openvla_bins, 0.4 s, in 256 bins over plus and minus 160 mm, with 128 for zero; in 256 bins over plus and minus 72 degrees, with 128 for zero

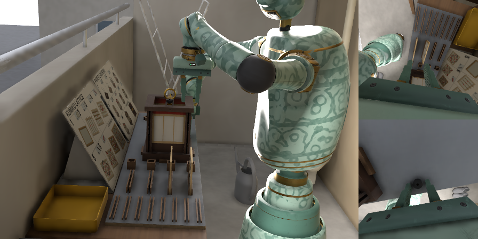R 38 49 1874, -6 95 31, 0 -31 95, 36. L 34 -65 1308, -5 95 31, -100 -5 -1, 30. Base. Camera 1415, 4 -95 -31

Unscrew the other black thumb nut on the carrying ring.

131 69 109 127 153 136 84 128 128 128 128 128 128 70 128 128 128
